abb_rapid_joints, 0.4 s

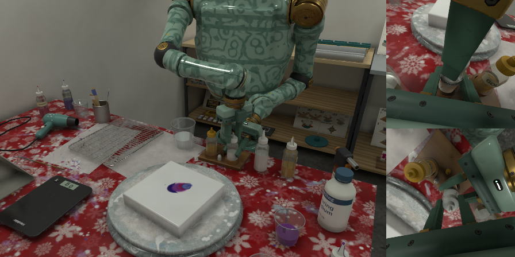R joints 68 -7 -89 76 -152 106 173, 388 108 109, 0 1 -100, -84 55 0, 29. L joints -21 0 -19 115 -9 -36 21, 391 108 56, 84 -17 -51, -20 -98 0, 36. Torso joints 363. Base. Camera 1235 415 623, -78 -42 -47, -47 88 -2
T_ROB_R: MoveAbsJ [67.9,-7.0,-88.5,75.9,-151.7,106.1,172.6], vmax, fine, tool0;
T_ROB_R: g_MoveTo 29.2;
T_ROB_L: MoveAbsJ [-20.7,0.3,-19.2,115.2,-9.1,-36.0,21.0], vmax, fine, tool0;
T_ROB_L: g_MoveTo 35.8;
Set_torso [363.3];
Set_base [0.0,0.0,0.0];

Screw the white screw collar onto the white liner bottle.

T_ROB_R: MoveAbsJ [67.8,-7.0,-88.4,75.8,-151.9,106.2,173.5], vmax, fine, tool0;
T_ROB_R: g_MoveTo 40.2;
T_ROB_L: MoveAbsJ [-21.1,-1.0,-18.8,115.0,-10.5,-35.7,21.2], vmax, fine, tool0;
T_ROB_L: g_MoveTo 53.8;
